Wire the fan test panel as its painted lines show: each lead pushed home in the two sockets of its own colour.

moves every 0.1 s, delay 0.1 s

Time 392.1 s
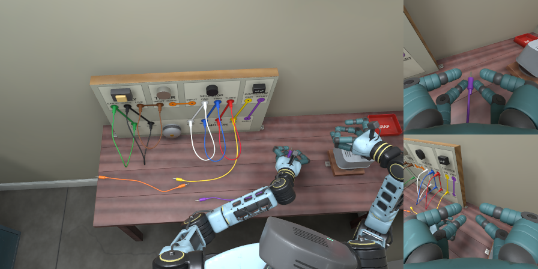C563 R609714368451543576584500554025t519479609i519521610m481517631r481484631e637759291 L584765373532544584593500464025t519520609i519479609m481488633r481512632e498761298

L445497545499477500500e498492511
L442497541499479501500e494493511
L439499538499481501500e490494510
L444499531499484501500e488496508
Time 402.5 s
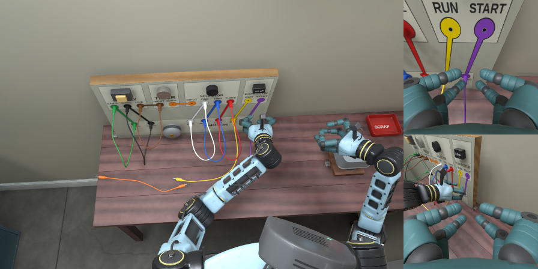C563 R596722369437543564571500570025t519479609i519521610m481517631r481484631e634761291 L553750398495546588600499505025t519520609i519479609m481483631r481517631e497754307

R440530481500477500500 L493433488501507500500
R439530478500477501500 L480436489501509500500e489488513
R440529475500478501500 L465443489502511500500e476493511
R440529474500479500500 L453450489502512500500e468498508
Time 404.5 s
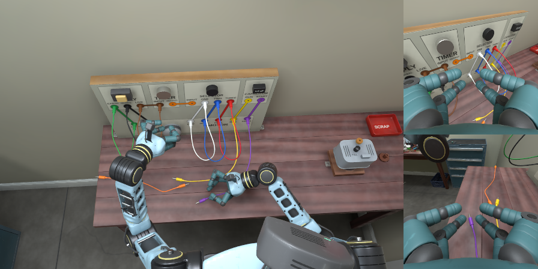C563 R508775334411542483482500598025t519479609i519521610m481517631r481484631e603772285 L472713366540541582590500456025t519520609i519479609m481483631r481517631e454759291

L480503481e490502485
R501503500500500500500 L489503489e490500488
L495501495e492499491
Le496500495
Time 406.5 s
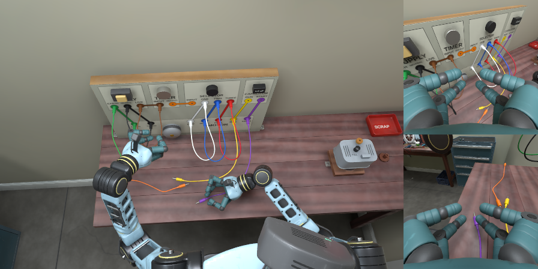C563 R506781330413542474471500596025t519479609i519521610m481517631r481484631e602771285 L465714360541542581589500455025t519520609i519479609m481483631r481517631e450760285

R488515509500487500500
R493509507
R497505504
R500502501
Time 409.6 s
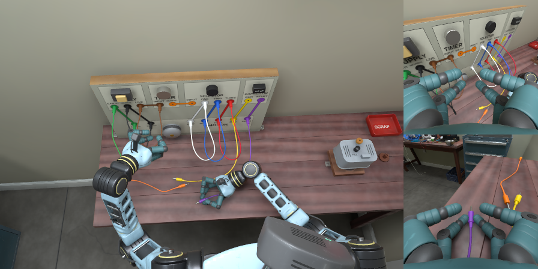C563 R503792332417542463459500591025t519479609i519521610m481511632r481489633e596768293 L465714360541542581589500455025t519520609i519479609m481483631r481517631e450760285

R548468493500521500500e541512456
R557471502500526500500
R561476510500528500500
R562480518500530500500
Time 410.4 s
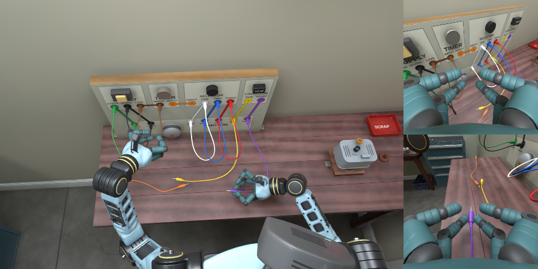C563 R534776339410543510511500599025t519479609i519521610m481512632r481489632e619772268 L465714360541542581589500454025t519520609i519479609m481483631r481517631e450760285

R546480544500533499500
R541477547500534499500
R536474550500535499500
R530469551500537500500
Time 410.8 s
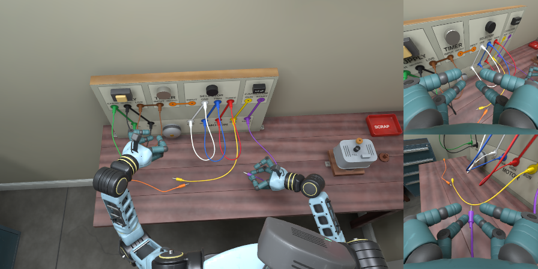C563 R550770353420544540544500590025t519479609i519521610m481512632r481489632e619771263 L465714360541542581589500454025t519520609i519479609m481483631r481517631e450760285

R524464551501538500500
R517459550500538500500
R511454548500538500500
R505450546500538500500
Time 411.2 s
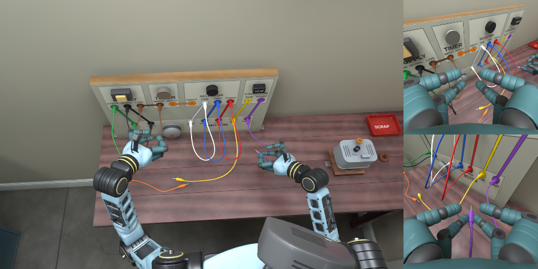C563 R558760370441545567575500566025t519479609i519521610m481512632r481489632e609773269 L465714360541543581589501455025t519520609i519479609m481483631r481517631e450760285

R499448544500538500500
R494446542501536500500e451481558
R490446541501533500500e469474566
R490454537501526500500e480473560
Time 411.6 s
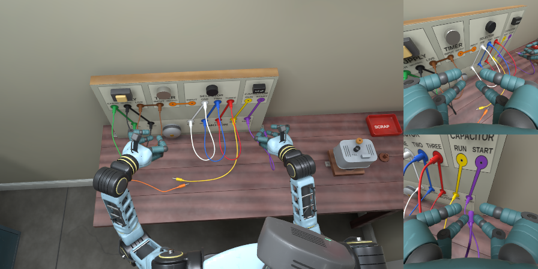C563 R559745385472546584595501532025t519479609i519521610m481512632r481489632e592771284 L465714360541543581589500455025t519520609i519479609m481483631r481517631e450760285

R493465531501519500500
R495478523501512500500
R497487515501507500500
R499493508
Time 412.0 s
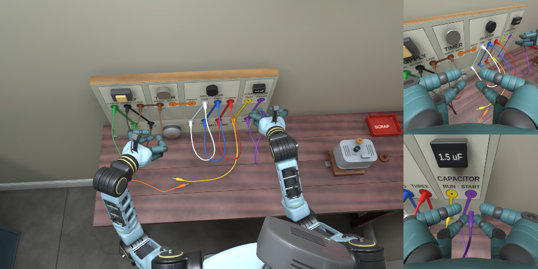C563 R557733396493546589600500508025t519479609i519521610m481512632r481489632e586763301 L465714360541543581589500455025t519520609i519479609m481483631r481517631e450760285

R500497504
hold
hold
hold
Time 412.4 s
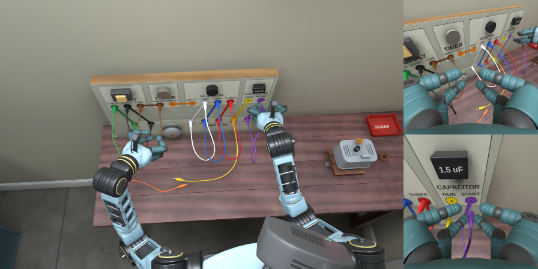C563 R556732398495545589600500505025t519479609i519521610m481512632r481489632e584762303 L465714360541542581589500455025t519520609i519479609m481483631r481517631e450760285

R501499499
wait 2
R501499500
R501499503500498500500
R501499505500497500500
R501499506
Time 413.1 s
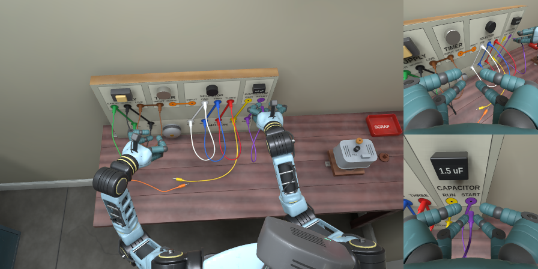C563 R556731399495545589600500506025t519479609i519521610m481512632r481489632e584761303 L465714360541542581589500455025t519520609i519479609m481483631r481517631e450760285

R501499506500498500500
R501499506
R501499505
R501499505
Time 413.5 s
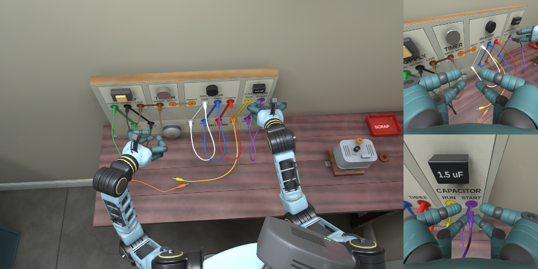C563 R556731401493546589600500508025t519479609i519521610m481512632r481489632e585761304 L465714360541542581589500455025t519520609i519479609m481483631r481517631e450760285

R501499505
R501499505
R501499506
R500499507
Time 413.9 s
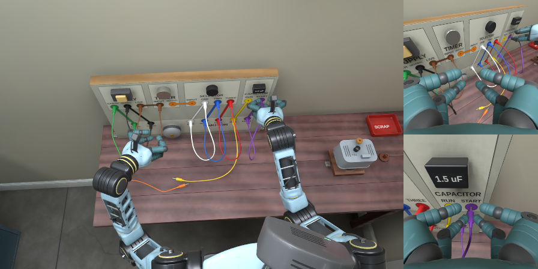C563 R556731403493546589600500508025t519479609i519521610m481512632r481489632e584760305 L465714360541542581589500455025t519520609i519479609m481483631r481517631e450760285

R500500507
hold
hold
hold
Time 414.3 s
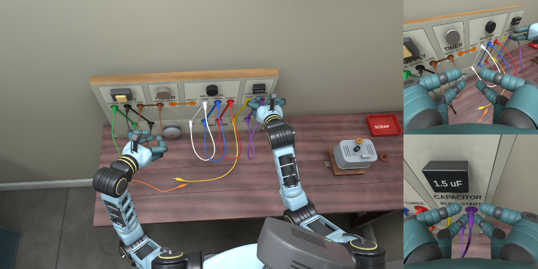C563 R556731405493546589600500508025t519479609i519521610m481511632r481489632e584759307 L465714360541542581589500455025t519520609i519479609m481483631r481517631e450760285

Rm500505500r500496500
Rm500509500r500492500
Rr500491500
Rm500506500r500492500
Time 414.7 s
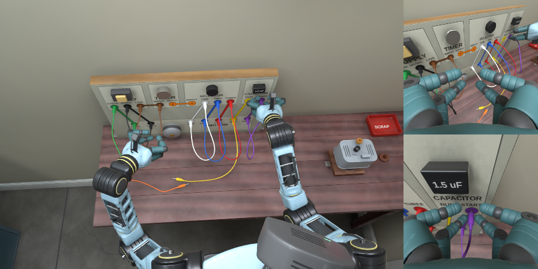C563 R556731406493546589600500508025t519479609i519521610m481516632r481485632e584759307 L465714360541542581589500455025t519520609i519479609m481483631r481517631e450760285

Rm500500499r500499499
Rm500498499
Rr500503499
Rm500498500
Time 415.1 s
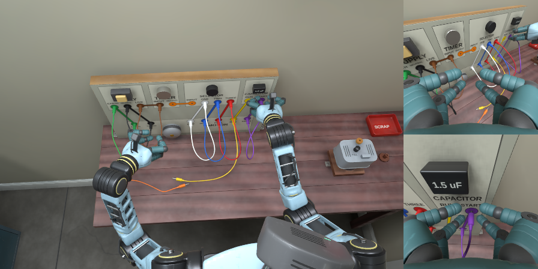C563 R556731406493546589600500508025t519479609i519521610m481517631r481483631e584759307 L465714360541542581589500455025t519520609i519479609m481483631r481517631e450760285

hold
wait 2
R502501491500502500500
R502502485500503500500
R502502485
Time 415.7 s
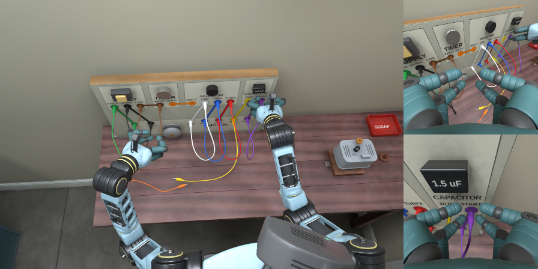C563 R556732404494546589600500507025t519479609i519521610m481517631r481483631e584760305 L465714360541542581589500455025t519520609i519479609m481483631r481517631e450760285

hold
R501500495
hold
hold
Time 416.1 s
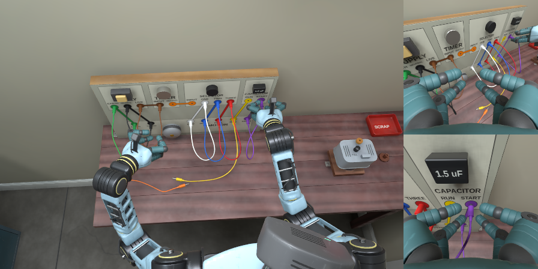C563 R556732402495546589600500506025t519479609i519521610m481517631r481483631e584761304 L465714360541542581589500455025t519520609i519479609m481483631r481517631e450760285

hold
Rm500493500r500507500
Rm500489498r500511498
Rm500489498r500511498
hold
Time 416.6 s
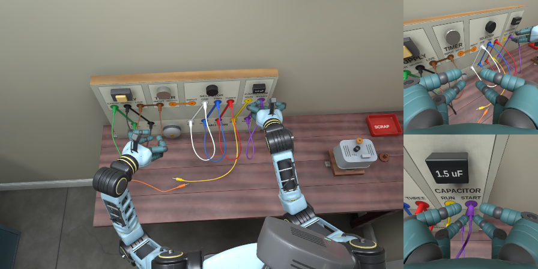C563 R556732401495546589600500506025t519479609i519521610m481510631r481490631e584761304 L465714360541542581589500455025t519520609i519479609m481483631r481517631e450760285

Rm500491497r500509497
Rm500487495r500513495
Rm500486494r500515493
Rm500485493r500515493
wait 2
R501500505
R500501511
R500501515
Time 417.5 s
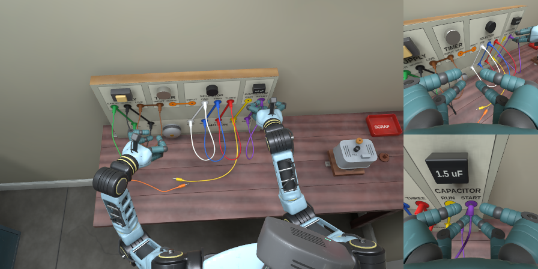C563 R556732402495546589600500506025t519479609i519521610m481508631r481491631e584760305 L465714360541542581589500455025t519520609i519479609m481483631r481517631e450760285

R500502516
R500501514e503495508
R500502514m500493497r500506497
R500502514m500489496r500509496
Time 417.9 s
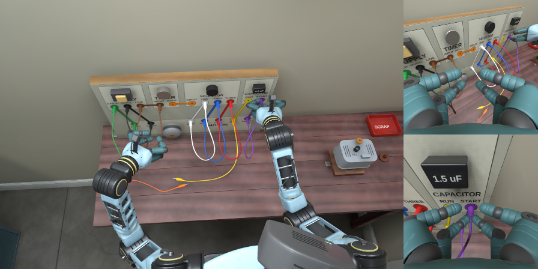C563 R556732404495546588600500505025t519479609i519521610m481509630r481492630e583759306 L465714359541542581589501454025t519520609i519479609m481483631r481517631e450760285

Rm500487495r500512495
Rm500488496
R500502512m500489497r500511497
R500502508
R501501503
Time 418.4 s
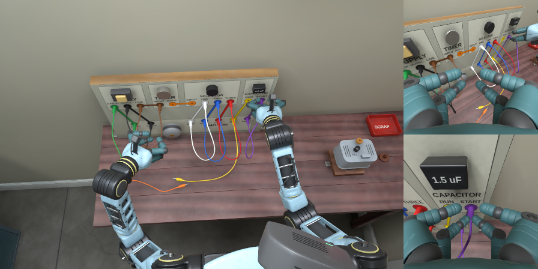C563 R556732404495547588600500506025t519479609i519521610m481509630r481492630e584759307 L465714359541542581589501455025t519520609i519479609m481483631r481517631e450760285

R501501499
R501501496
hold
R501500497m500492497r500506497
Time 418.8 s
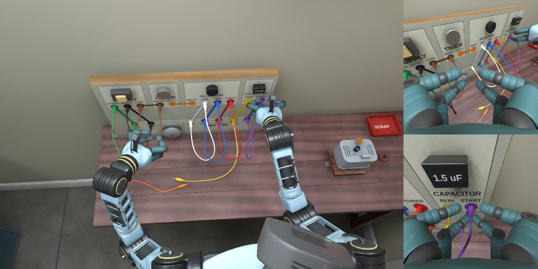C563 R556732403495546589600500506025t519479609i519521610m481509631r481492631e584759306 L465714360541542581589500455025t519520609i519479609m481483631r481517631e450760285

Rm500488494r500509495
Rm500486493r500510494
Rm500485493r500513494
Rm500485492r500515492
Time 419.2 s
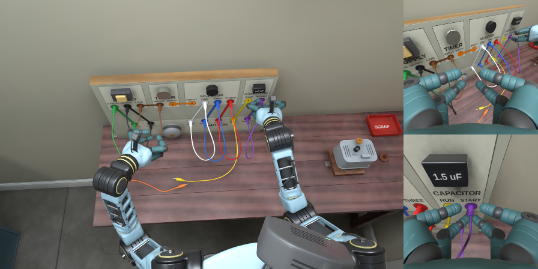C563 R556732403495546589600500506025t519479609i519521610m481509631r481491630e584760305 L465714360541543581589500455025t519520609i519479609m481483631r481517631e450760285

Rm500499497r500501497
Rm500507499r500493499
Rm500507499r500493499
Rm500507499r500492499
Rm500505501r500495501
